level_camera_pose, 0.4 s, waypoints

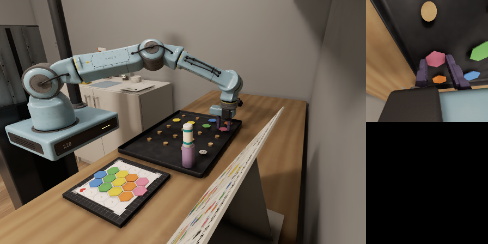R 183 379 833, 1 100 1, -88 0 48, 34. Base. Camera 1184, -1 39 92, 100 2 0
R546595458501600501412500548034 B500500500

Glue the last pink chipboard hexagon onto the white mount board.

R546593458501600500413501549032
